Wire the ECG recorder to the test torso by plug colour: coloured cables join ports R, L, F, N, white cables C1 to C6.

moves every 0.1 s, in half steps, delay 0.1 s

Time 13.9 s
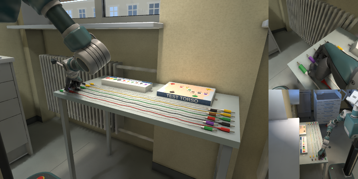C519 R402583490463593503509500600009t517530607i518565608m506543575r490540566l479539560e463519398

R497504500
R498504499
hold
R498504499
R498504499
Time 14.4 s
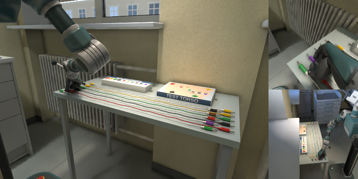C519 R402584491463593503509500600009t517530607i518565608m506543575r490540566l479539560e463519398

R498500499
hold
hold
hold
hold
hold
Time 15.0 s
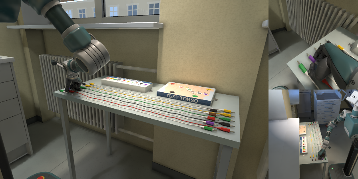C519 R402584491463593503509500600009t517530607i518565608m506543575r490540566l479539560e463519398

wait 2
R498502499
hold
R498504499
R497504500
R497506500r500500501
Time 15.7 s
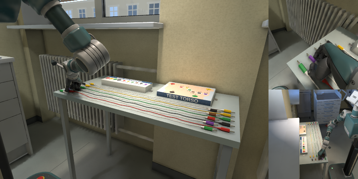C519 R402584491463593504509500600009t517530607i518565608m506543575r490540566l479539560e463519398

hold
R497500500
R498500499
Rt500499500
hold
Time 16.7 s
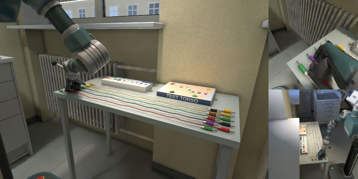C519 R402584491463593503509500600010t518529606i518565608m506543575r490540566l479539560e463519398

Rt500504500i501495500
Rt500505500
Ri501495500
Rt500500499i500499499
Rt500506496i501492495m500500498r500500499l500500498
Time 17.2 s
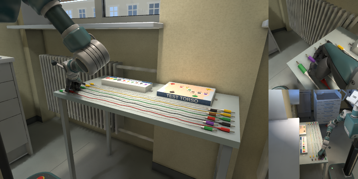C519 R402584490463593503509500600004t518533607i518560608m506543575r490540566l479539560e463519398

Rt501513493i502486492m500500497r500500497
Rm500500497l501500497
Ri502489495m500500497r500500497
Rm500500497r500500497l501501497
Rt502513493i503487493m500500497r500500497
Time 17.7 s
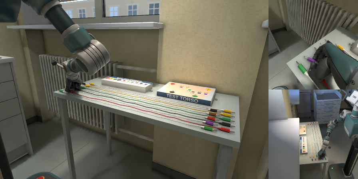C519 R402584491463593503509500600001t518535605i518558607m506543570r490540562l479539556e463519398

Rt502515492i503486492m500500497r500500497l500500498
Ri503485491m500500497r500501497l500500498
Rt502516491m500500497l500500498
Ri503484490m500500497r500501498l500501498
hold
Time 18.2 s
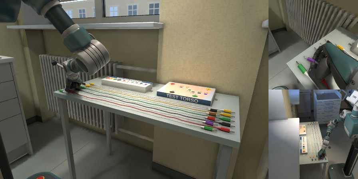C519 R402584491463593504509500600000t518535605i519558607m506543566r490541558l479540553e463519398

Rm500501498r499501499l500501499
R497496498
R500490497
R510478497499500494500i502485491m500501499r500501499l500501499
R523464500498502489500t502511494i501489494
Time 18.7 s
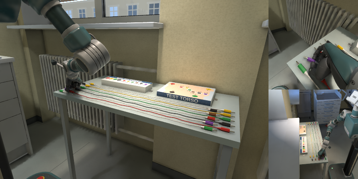C519 R403583490463593503509500600001t517535606i519557607m506544563r490542557l478541552e464518398

R547452501495506476500t501507496i500493496m500501499r500501499l500501499
R570446501492510464500t502507496r500501499
R597444501490512450500t502509495i502491495
R616444506487514437500t502511494i502489494
R631448507486516429500t502513493i503488492e528472536
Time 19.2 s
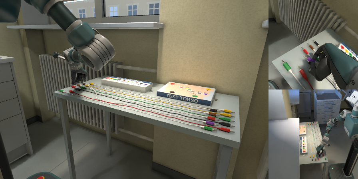C519 R421571490491600500516502599001t518535606i519557607m506546562r490543555l478543550e470513400

R632450508486516429500t502515492i503486491m500499501
R636458506488512430500t502517490i503485489
R640466504489506436500
R644476502490498440500t503518490i504482489
R647484502491490446500i503483489e537454485
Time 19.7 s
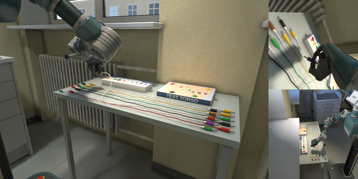C519 R457560491546588488527500596001t518535605i520557608m506545563r490543555l478543550e476506405

R646492500493484450500t502514493i502486492m500501499e538450476
R648494500494482452500t502516491i503485490e535452471
R645498498494480455500t503517490i504483489e526460469
R644498496494480455500t503518489i504482487e521466473
R631504497494482458500e513476480
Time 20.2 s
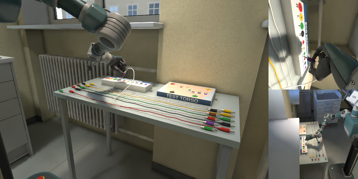C519 R496557491579561492512498599001t518536606i518557608m506546562r490543555l478543550e484495399

R614510499495484464500m500499501e507486490
R586514500497486475500
R561516499499490482500
R534514498498494489500t502517490i504483488
R516510499t502513493i503487491m500501499
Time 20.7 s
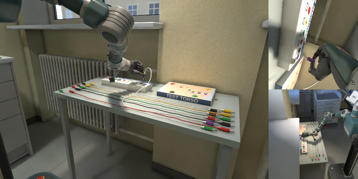C519 R521559491592539500500500600000t518536606i518557608m506545563r490543555l478543550e484494398

R504504501500498497500t501508496i502491494
Ri502491495
hold
R496498499
hold
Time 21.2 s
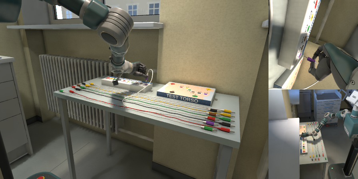C519 R523560491593537501499500600001t518535606i519557608m506546562r490543555l478543550e484494398

hold
hold
hold
R497496500
hold
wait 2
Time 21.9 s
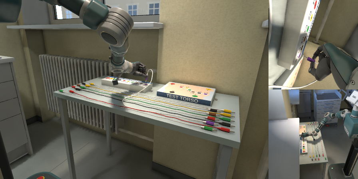C519 R522560491593537501499500600001t518535606i519557608m506546562r490543555l478543550e484494398

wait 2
R496502499500500493500
R494506498498500486500
R490510497497500480500
R492508497497500478500
R492510497498500483500
R496510499
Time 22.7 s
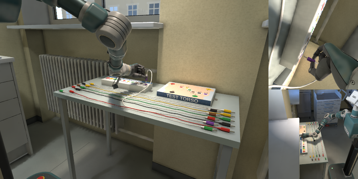C519 R522561491597525501499502600001t518535606i519557608m506546562r490543555l478543550e482499401

R496510499500500497500
R496508499
R497508498
R496506499t501508497i501491494m500499501
R496504499
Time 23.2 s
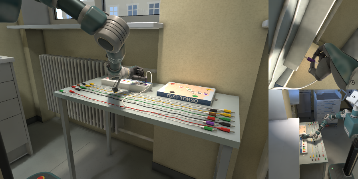C519 R521564491597522500499503600001t518535606i519557608m506546562r490543555l478543550e481500401

Rt502509496i502490493r500500501
Rt503511495i503488492l501499500
Rt503513493i503487491
Rt503515492i504485490
R497502500t504522487i505480485
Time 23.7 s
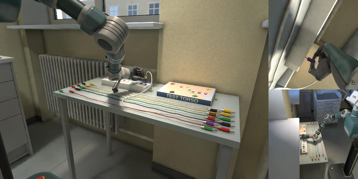C519 R521564491597523500499503600001t518535606i518557608m506545563r490543556l478542551e480500401

R497506500498500499500t504524484i506478482
R497510498t504525484i506477482
R495516496497500500500
R495520494
R495522494
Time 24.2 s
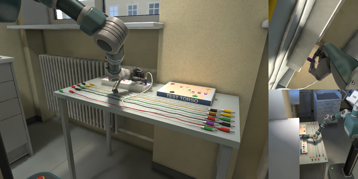C519 R521566491598522500499504600000t518536607i518557608m506545563r490543556l478542551e480501402

R493526492
R493528490
R494526491t505524482
R493522490
hold
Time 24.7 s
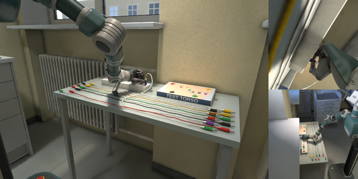C519 R521567490598522500499503600000t516537606i518558609m506545563r490543556l478542551e479502403

hold
R500500500500500500500
hold
hold
hold
hold
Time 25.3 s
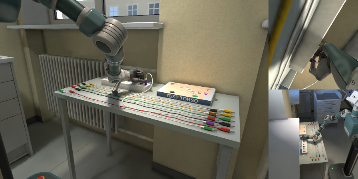C519 R521567491597522500500502600000t517536606i518557609m506545563r490543556l478542551e479502402

R497498500500500500500
hold
hold
R498498499
R498500499t503520487i504480486
R496508495498500499500t501508496i502491496
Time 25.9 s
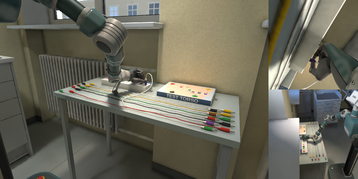C519 R521567491597523500499502600000t517536607i518557609m506545563r490543556l478542551e479502402

R493518490t500499500i499500500
R493518490497500500500t500498500i499501500
R496510495t501497500i500501499
R498496499t500497500i500501498
R497490500501500498500t500495500i500504498m500500501r500499501l500500501
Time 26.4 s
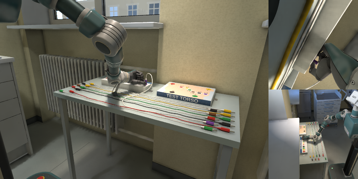C519 R521569490597523500499504600003t517534606i518560609m506545563r490543556l478542551e479503402

R496488502t500495500i499505498m500499505r500498503l500499503
R495488504m500498507r500497504l501497504
R486488502t501499500i500501500m500499507r500499506l501498505
R474484501502500501500m500500506l500499503
R457472500501500508500r500500504l500500502
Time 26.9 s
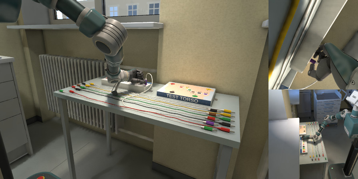C519 R519567490598522500499503600010t517529606i518565607m506543571r490541562l479539556e479502402

R443460502501502518500l500500502
R423454509502502534500m500500501r500500502
R405456516502502547500l501500502e516476492
R388468525502502557500r500500501e511484508
R376482534503504562500l500500501e503496522
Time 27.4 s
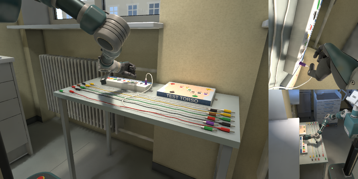C519 R501559493588547499500501600010t518529606i518565608m506543574r490541565l479539559e482498399

R363500544503504568500e492512534
R360508549504504571500e485520539
R357516549503504572500e480526543
R358518548503504572500e477528540
R359520546503502572500e472530539
